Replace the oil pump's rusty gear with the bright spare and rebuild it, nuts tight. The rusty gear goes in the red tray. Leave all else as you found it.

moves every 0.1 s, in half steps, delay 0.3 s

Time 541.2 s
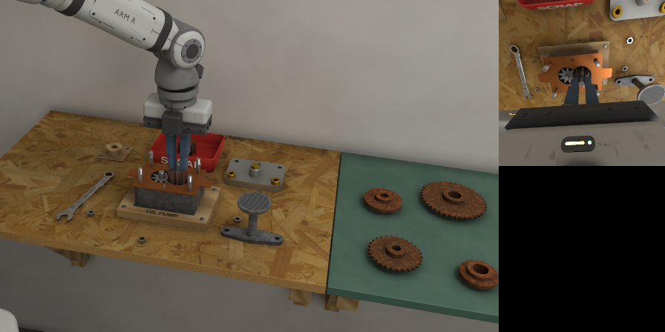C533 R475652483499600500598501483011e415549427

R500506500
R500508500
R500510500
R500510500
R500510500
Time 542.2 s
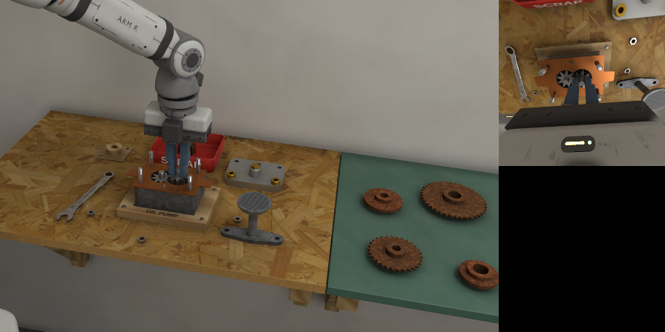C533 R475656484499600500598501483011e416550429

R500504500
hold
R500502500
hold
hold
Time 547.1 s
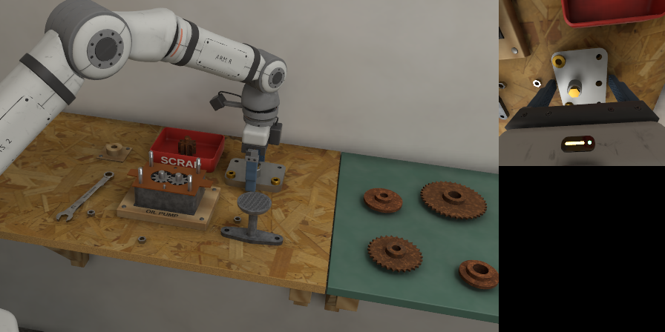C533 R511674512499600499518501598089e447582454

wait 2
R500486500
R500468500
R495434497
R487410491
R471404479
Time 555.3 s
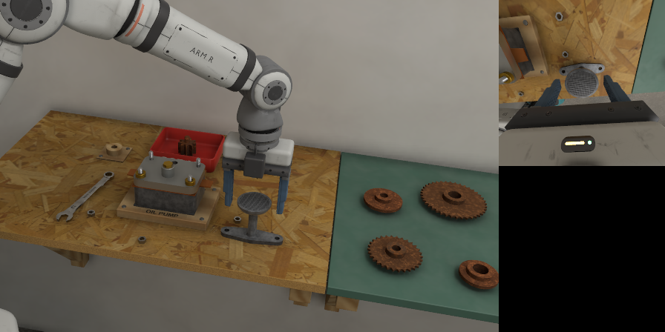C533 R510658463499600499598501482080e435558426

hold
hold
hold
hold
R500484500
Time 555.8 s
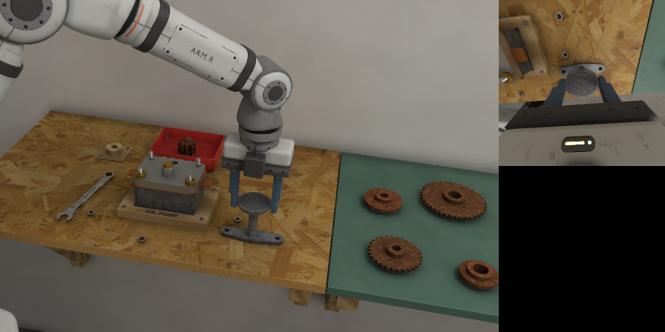C533 R510658463499600499598501482059e435558426

R500466500
R496436501
R491416505
R480406516
R464412529
R443430543
R429450553
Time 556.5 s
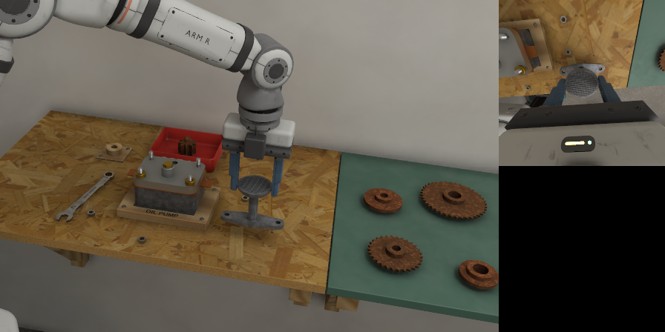C533 R509644464499600500598501482059e429554424

R421468559
R420480562
R420484562
R420486562
R423492559
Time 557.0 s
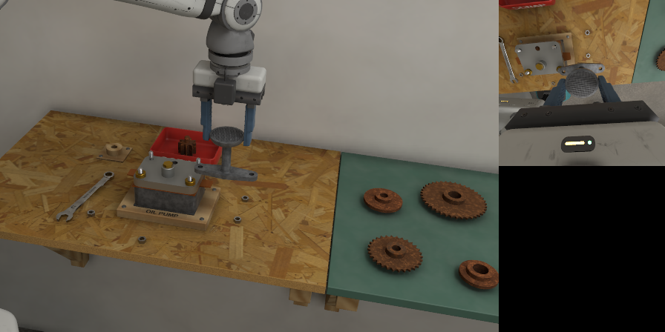C533 R492630476499600499598500482059e417550424

R431504552
R455518533
R483526513
R498518501
hold
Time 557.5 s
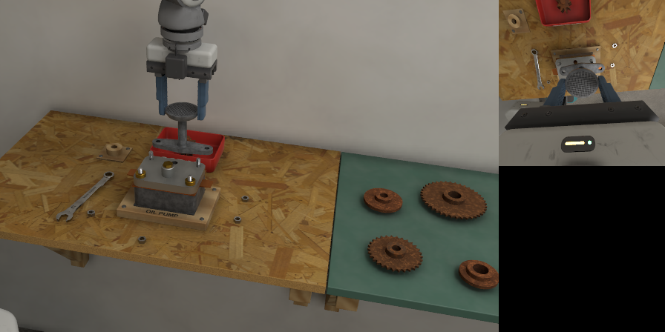C533 R473629491499600499598500482059e410548426

hold
hold
R499502498
R499506498
R499508498
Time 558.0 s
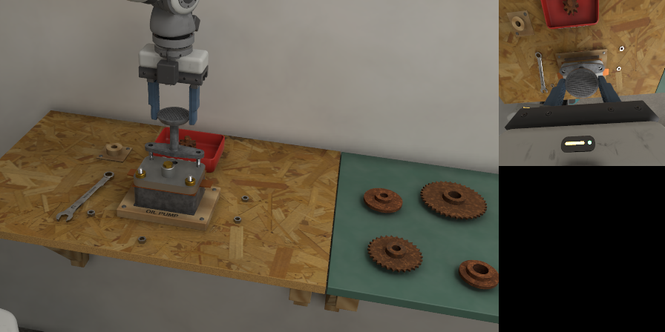C533 R472632492499600499598501482059e411548427

R500508500
R500508500
R500510500
R500512500
R500514500
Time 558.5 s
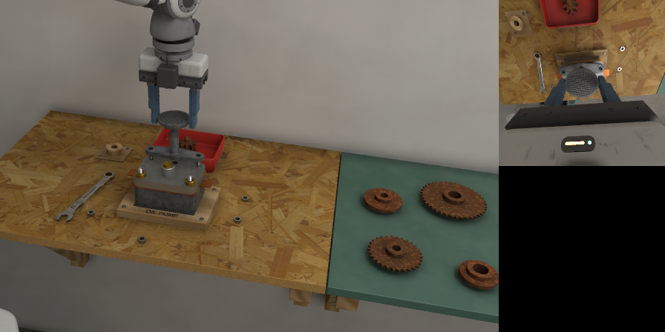C533 R472634492499600499598501482059e411548427

R500518500
R500520500500500500500
R500522500
R500522500
R500522500
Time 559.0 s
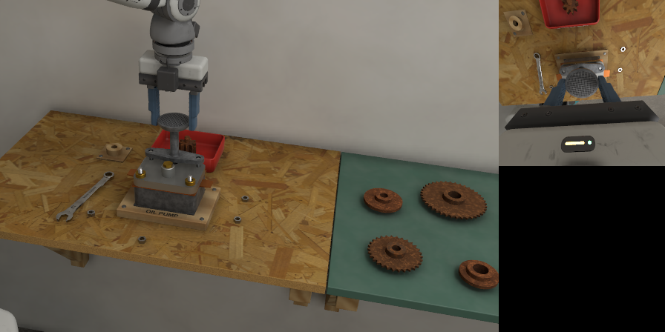C533 R472636492499600500598501482059e411548427

R499522498
R499522498
R498522501
R500522500
hold
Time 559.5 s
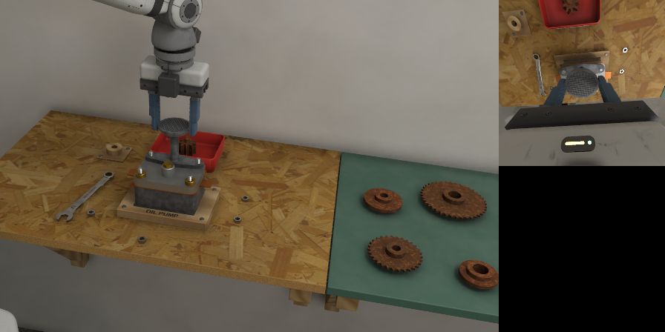C533 R472638492499600500598501482059e412549427

hold
R500516500
R500512500
R500506500
R500504500498500501517
hold
R500502500
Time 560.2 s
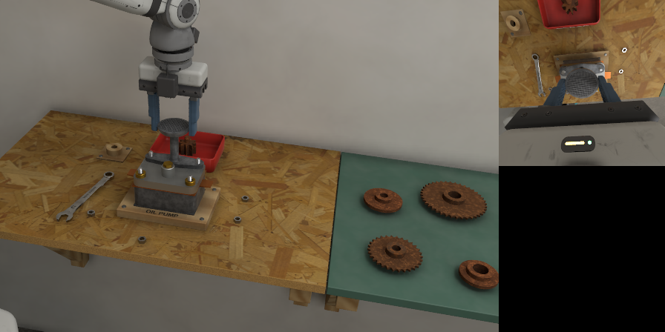C533 R472638492500600500598500482059e411549427

hold
hold
hold
R499486498
R504472499501496502500
R523468500501472504500
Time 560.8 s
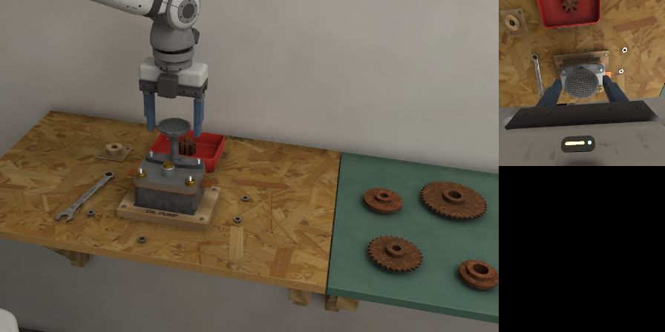C533 R472638492499600499598501482076e412549428

R544478500502444508460
R560494500505422509460
R568506500507410509460
R571514501509404510460
R573516501509402510467
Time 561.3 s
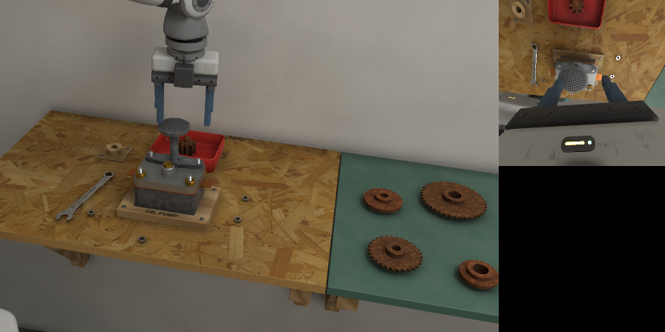C533 R480633492495600500598505517064e417551429

R568518500513402509500
R564522499515404508500
R556532499515412508500
R550544501514424506500
R535568501509454504500
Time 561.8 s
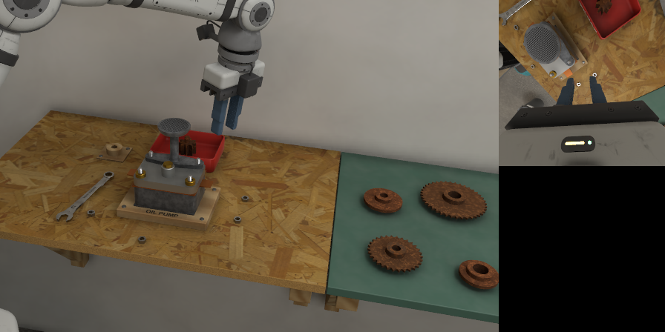C533 R498637492484599502550506586022e433560436

R525590499504482501500
R513600501
R504594501
R499570498
R498546499
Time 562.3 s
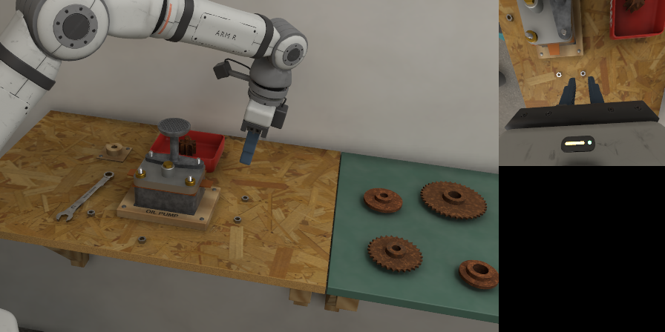C533 R506656492480598503516501599022e444570440

R500522500
hold
hold
hold
R500514500
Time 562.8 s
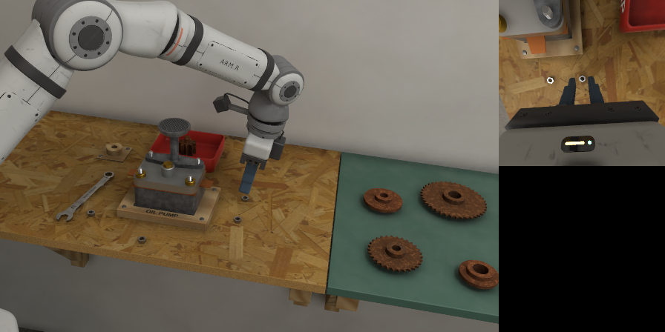C533 R506667492480598503517501599022e447573442

R502528499500502500500
R502534499
R502528499
R500516500
hold
hold
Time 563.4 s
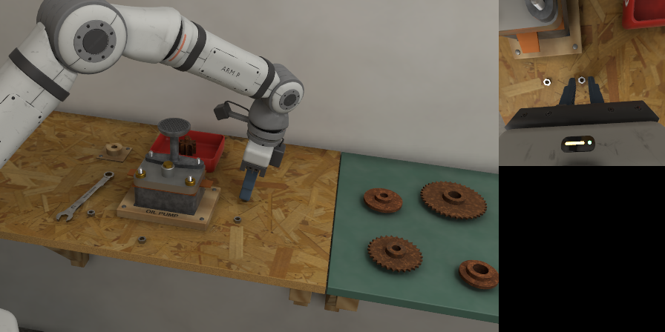C533 R507673492480598503517501598022e448575443

R499500498500500500488
hold
R500500500
hold
hold
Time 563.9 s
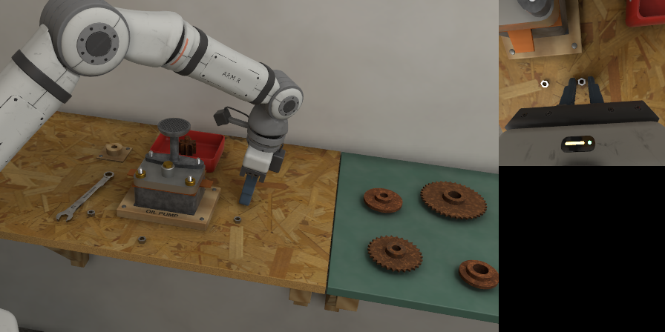C533 R507674492480598503517501598013e449575443

hold
R500486500
R498470499
R485446498
R472430495
R455420496
R446420494
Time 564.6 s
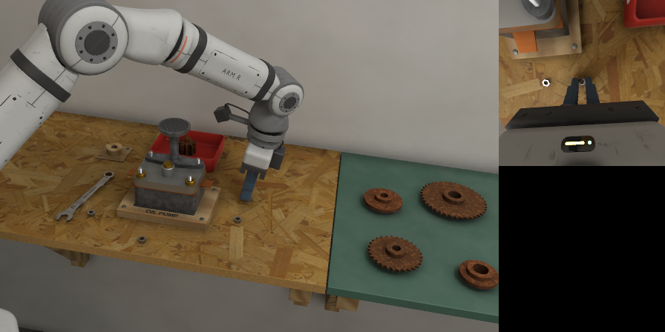C533 R506670492480598503517501598013e446572442

R440420494
R440422492
R442436493
R446456494
R466488497
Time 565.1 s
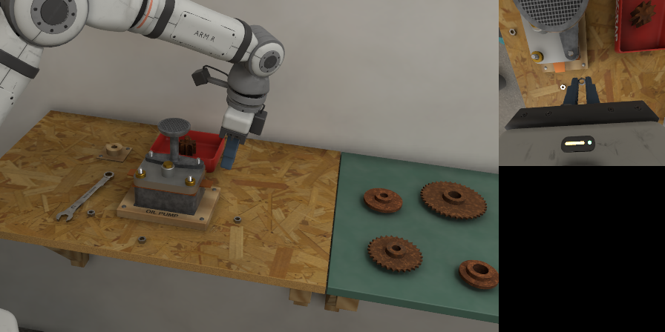C533 R494650490481598503518500598013e432560435

R484512500
R496518501
hold
hold
hold
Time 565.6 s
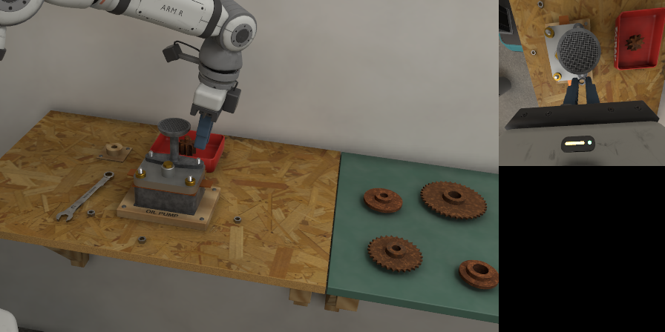C533 R484644489480598503517501598013e427556433

R498512501
R496522501
R496526501
R496524501
R498520501
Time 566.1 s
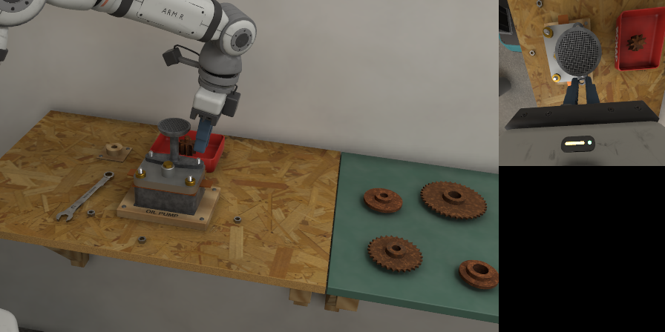C533 R484646489480598503517501598013e427556433

R500516500
hold
hold
R500502500492544502500
R500502500482590503500
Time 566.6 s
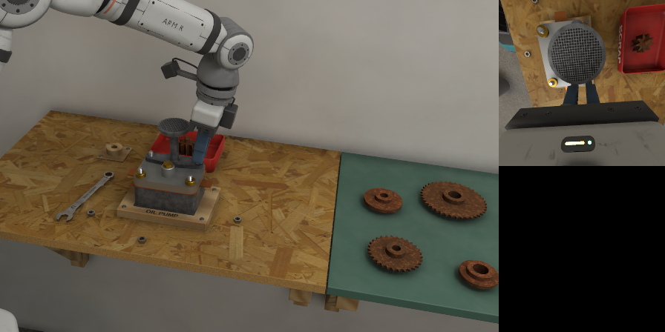C533 R483651490480598503517501598013e428557434

R500502500478612504500
R500502500478612504500
R500502500478612504500
R500502500478612504500
R500502500478614504500
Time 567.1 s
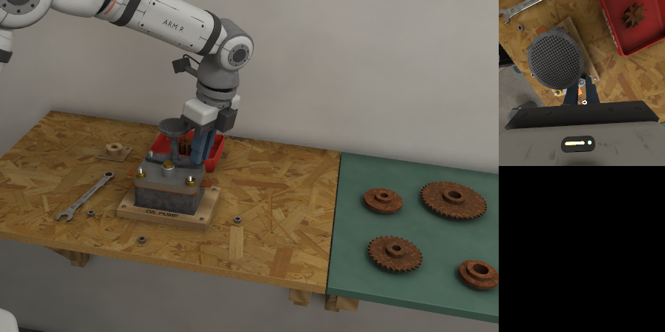C533 R483651490480598503570512571013e428557434

R500502500478614504500
R500502500476612504500
R500502500476612504500
R502502499478612504500
R502502499478612504500
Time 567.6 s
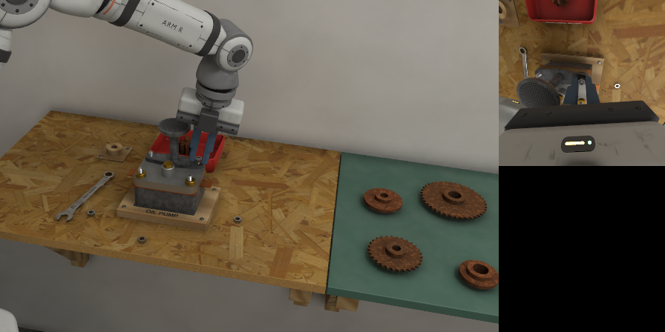C533 R483652489480598504595520476013e428557434

R502502499478612504500
R502502499478614504500
R502502499478614502500
R502500499478612502500
R502500499478612504500
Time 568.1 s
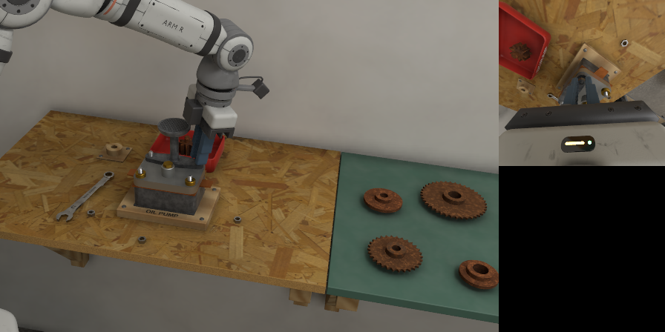C533 R483652490480598503529509405013e428557434

R502500499478612504500
R502500499478612504500
R502500499478612502500
R502500499478612502500
R502500499478612504500
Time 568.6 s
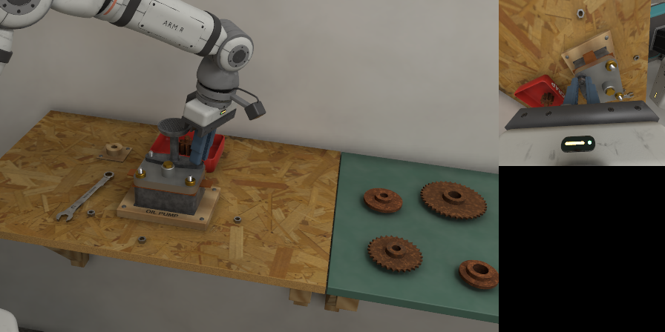C533 R483652490480598503435489425013e428557434

R502500499478614504500
R502500499478610504500
R502500499482590503500
R502500499486566502507
R502500499492538500500
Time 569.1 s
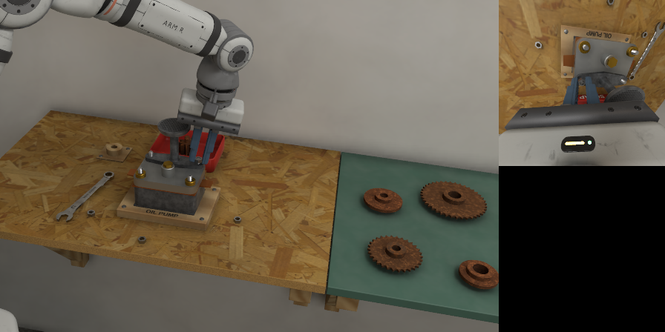C533 R483652490480598503404480518013e428557434

hold
hold
R500500500502490499500
R498500501510452499500
R498500501518410497500
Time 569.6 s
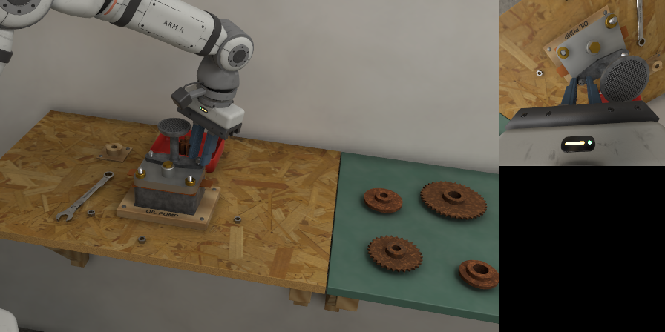C533 R484652490480598503419482556020e428557434

R500500500522386496500
R500498500522380496500
R500500500522380496500
R500500500524380497500
R499500498524380497500
